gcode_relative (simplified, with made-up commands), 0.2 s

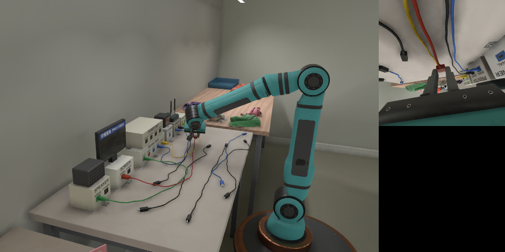R 610 8 58, 35 -62 -70, 87 49 0, 19. Camera -219 1263 602, 54 -78 -31, -81 -58 4

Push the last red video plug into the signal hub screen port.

G91 G1 X-1.9 Y12.7 Z25.2 A0.0 B0.2 C7.5 S0.0
